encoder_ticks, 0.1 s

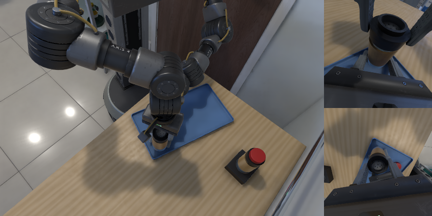R joints 103 29 -115 88 -72 12 26, 577 -263 108, 0 1 -100, -84 -53 0, 54. L joints 49 -10 -75 67 -14 -36 -126, 575 -260 22, 53 -66 -53, -78 -62 0, 54. Torso joints 707. Base. Camera 795 -454 776, -38 32 -87, 57 82 5
3219,2379,740,3045,1234,2190,2341,54,2610,1935,1195,2808,1891,1639,619,54,707,0,0,2048

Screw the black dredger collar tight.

3213,2381,754,3048,1219,2176,2663,37,2609,1936,1196,2810,1892,1638,620,38,707,0,0,2048
